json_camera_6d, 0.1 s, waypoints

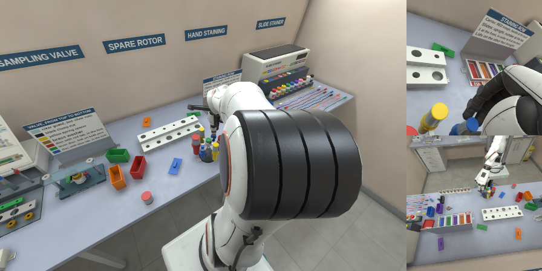R 58 -35 816, -1 71 70, 15 -69 71, 16, tips 21 45 177, 34 82 178, 9 82 178, -14 61 79, -32 59 72. Base. Head -32 45. Camera 702, 0 -71 -70
{"arm": {"position": [0.058, -0.035, 0.816], "rotation": [-0.988, -0.114, 0.103, 0.153, -0.691, 0.707], "gripper": 0.016, "thumb": [0.021, 0.045, 0.177], "index": [0.034, 0.082, 0.178], "middle": [0.009, 0.082, 0.178], "ring": [-0.014, 0.061, 0.079], "little": [-0.032, 0.059, 0.072]}, "base": [0.000, 0.000, 0.000], "head": [-0.551, 0.781]}

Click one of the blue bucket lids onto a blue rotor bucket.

{"arm": {"position": [0.058, -0.035, 0.816], "rotation": [-0.989, -0.100, 0.105, 0.145, -0.695, 0.704], "gripper": 0.001, "thumb": [0.022, 0.059, 0.174], "index": [0.032, 0.074, 0.176], "middle": [0.008, 0.077, 0.176], "ring": [-0.015, 0.062, 0.079], "little": [-0.031, 0.059, 0.072]}, "base": [0.000, 0.000, 0.000], "head": [-0.542, 0.780]}
